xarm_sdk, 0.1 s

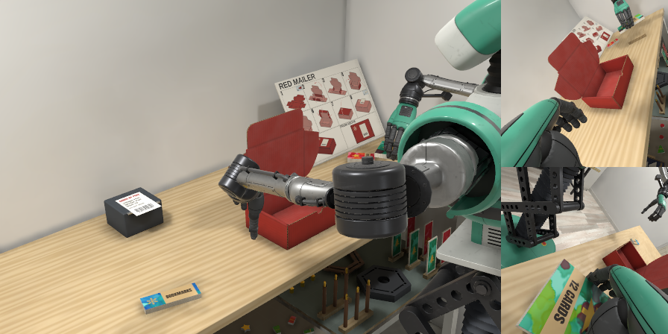R 412 -418 924, 11 4 -99, -27 96 1, 96, tips 16 -13 123, 21 107 124, 4 106 125, -13 106 122, -27 97 106. L 405 299 1016, 11 -16 -98, -57 80 -20, 70, tips 15 -5 125, 21 -89 125, 4 -89 125, -12 -90 122, -28 -91 108. Base. Camera -292 1134 1644, 59 -69 -42, -77 -63 -3
right.set_servo_cartesian([412.1, -418.0, 923.8, 179.6, 6.6, -164.6])
right.set_gripper_position(850)
right.move_thumb(15.5, -12.6, 122.5)
right.move_index(20.8, 106.7, 123.7)
right.move_middle(3.8, 105.8, 125.0)
right.move_ring(-12.8, 105.8, 121.8)
right.move_little(-26.8, 97.4, 105.8)
left.set_servo_cartesian([405.3, 299.4, 1016.2, -168.6, 0.1, -144.7])
left.set_gripper_position(617)
left.move_thumb(14.7, -4.6, 124.6)
left.move_index(20.8, -89.4, 125.4)
left.move_middle(3.8, -89.2, 125.4)
left.move_ring(-12.2, -89.9, 121.6)
left.move_little(-27.5, -91.4, 108.5)
base.move(0.0, 0.0, 0.0)

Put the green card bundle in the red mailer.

right.set_servo_cartesian([417.2, -390.6, 940.5, 179.6, 6.6, -166.9])
right.set_gripper_position(787)
right.move_thumb(14.5, 25.4, 124.5)
right.move_index(19.9, 81.7, 128.7)
right.move_middle(3.9, 94.9, 126.3)
right.move_ring(-11.8, 99.2, 123.1)
right.move_little(-27.7, 100.5, 103.8)
left.set_servo_cartesian([405.0, 299.7, 1016.3, -168.6, 0.1, -144.7])
left.set_gripper_position(616)
left.move_thumb(14.7, -4.7, 124.7)
left.move_index(20.8, -88.8, 125.4)
left.move_middle(3.9, -89.8, 125.3)
left.move_ring(-12.2, -90.0, 121.6)
left.move_little(-28.0, -91.3, 108.1)
